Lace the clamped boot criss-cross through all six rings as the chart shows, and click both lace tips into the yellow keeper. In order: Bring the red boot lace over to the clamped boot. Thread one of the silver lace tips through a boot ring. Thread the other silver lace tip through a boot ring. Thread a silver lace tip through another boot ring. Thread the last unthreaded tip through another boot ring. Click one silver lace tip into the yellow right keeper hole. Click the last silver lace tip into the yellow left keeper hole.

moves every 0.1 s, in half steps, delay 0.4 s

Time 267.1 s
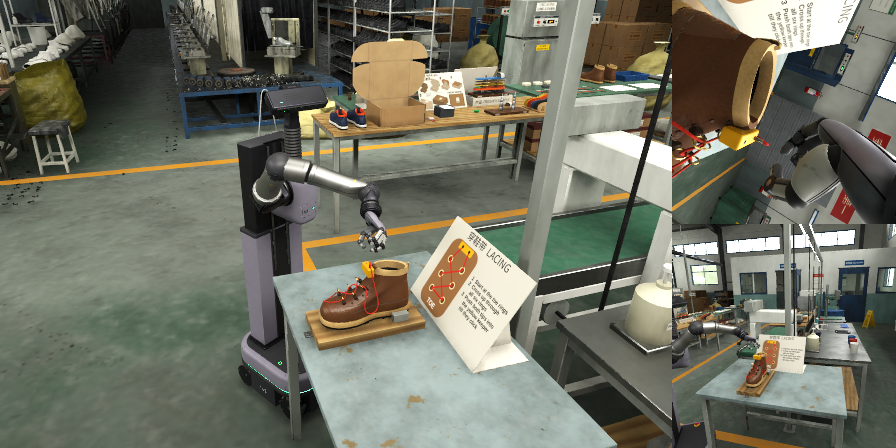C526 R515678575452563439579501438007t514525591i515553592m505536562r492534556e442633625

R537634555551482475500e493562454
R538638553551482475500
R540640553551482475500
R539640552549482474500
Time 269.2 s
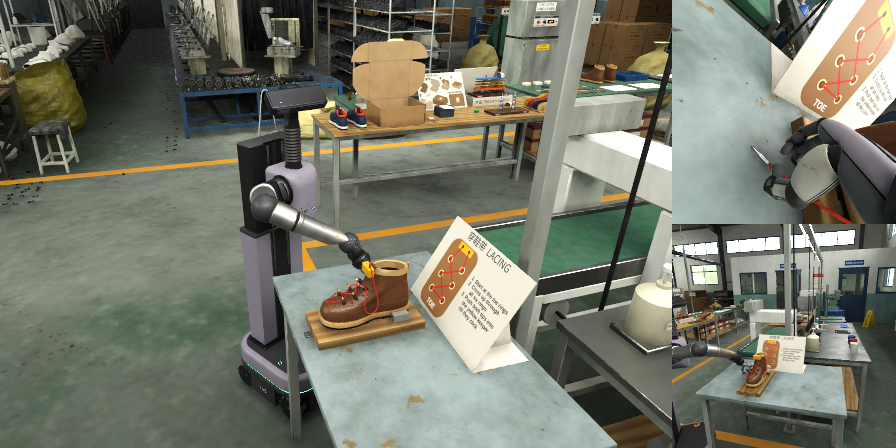C526 R529739605500600500594500466007t514525591i515553592m505536562r492534556e440662608

hold
hold
Rt500504500i500496500
Rt500505500i500495500
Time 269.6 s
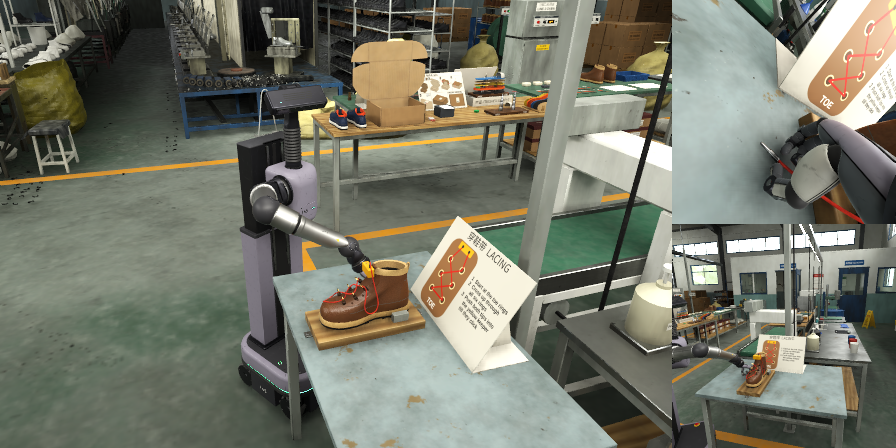C526 R529743605500600500594500466007t514525591i515553592m505536562r492534556e441664608

hold
Ri500495500
Rt500502499i500495500
Rt500503500
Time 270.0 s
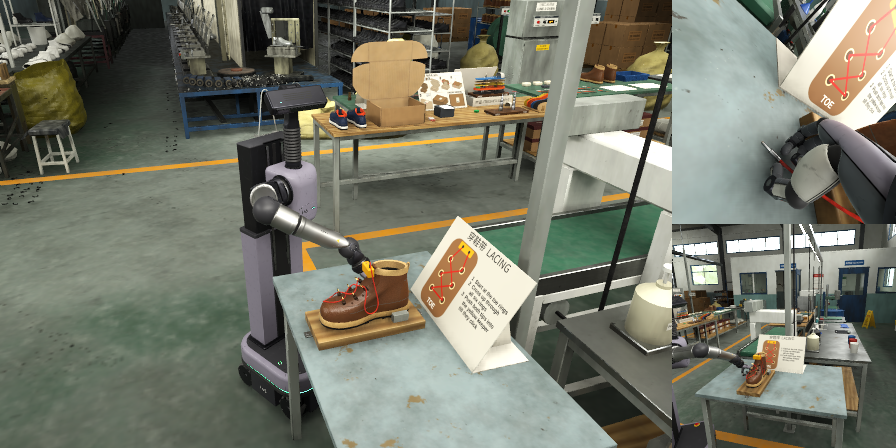C526 R529743605500600500594500466004t514527591i515551592m505536562r492534556e441664607

Rt500499500i500500501
Rt500502499i500498499m500500499r500500499
Ri500497499m500500498r500500497
Rm500500497
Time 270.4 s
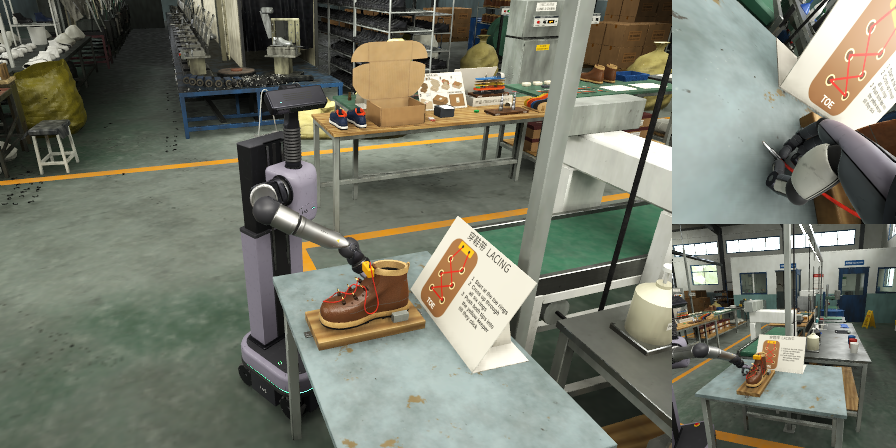C526 R529743605500600500594500466000t514530591i516546592m505536562r492534556e441664607

hold
Rm500500498r500500498
Rt500502499m500500498
Rr500501498
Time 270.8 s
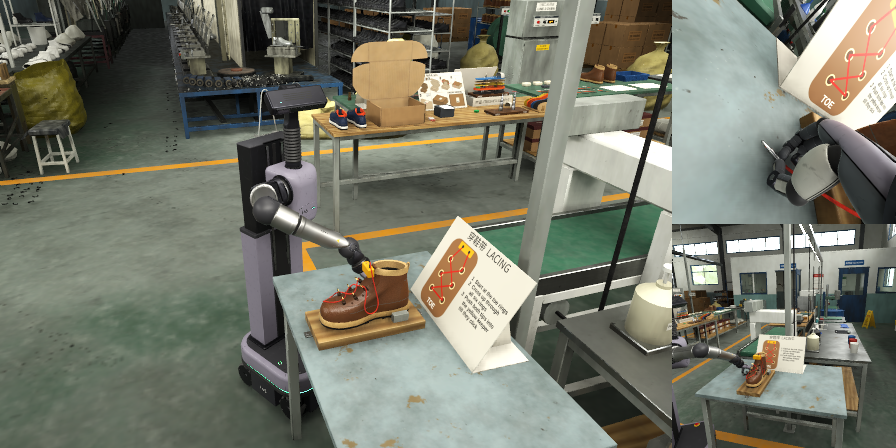C526 R529743605500600500594500466000t514531590i516544591m506536561r492534554e441664607

Ri500498499
R501498503
R501490503
R502482508
